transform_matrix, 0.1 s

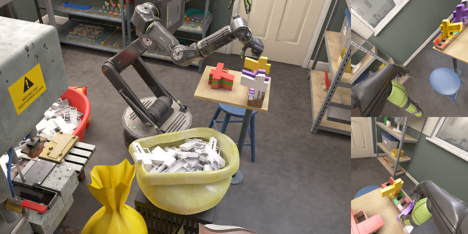R 600 -131 240, -15 24 -96, 77 64 4, 37, tips 15 11 125, 15 82 126, 6 44 74, -10 40 66, -21 39 59. L 366 340 261, 0 0 -100, -100 0 0, 96, tips 15 12 123, 21 -106 124, 4 -106 125, -13 -107 122, -28 -104 102. Base. Camera 899 -1493 975, -34 68 -65, 88 48 4
right matrix: -0.619 0.770 -0.154 0.600 0.732 0.637 0.242 -0.131 0.285 0.037 -0.958 0.240; gripper: 0.037; thumb: 0.015 0.011 0.125; index: 0.015 0.082 0.126; middle: 0.006 0.044 0.074; ring: -0.010 0.040 0.066; little: -0.021 0.039 0.059
left matrix: 0.001 -1.000 -0.002 0.366 -1.000 -0.001 -0.001 0.340 0.001 0.002 -1.000 0.261; gripper: 0.096; thumb: 0.015 0.012 0.123; index: 0.021 -0.106 0.124; middle: 0.004 -0.106 0.125; ring: -0.013 -0.107 0.122; little: -0.028 -0.104 0.102
base: 0.000 0.000 0.000

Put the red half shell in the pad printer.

right matrix: -0.813 0.568 -0.129 0.561 0.527 0.812 0.252 -0.133 0.248 0.137 -0.959 0.234; thumb: 0.015 0.010 0.125; index: 0.015 0.083 0.126; middle: 0.006 0.044 0.073
left matrix: 0.001 -1.000 -0.001 0.366 -1.000 -0.001 0.000 0.340 0.000 0.001 -1.000 0.261
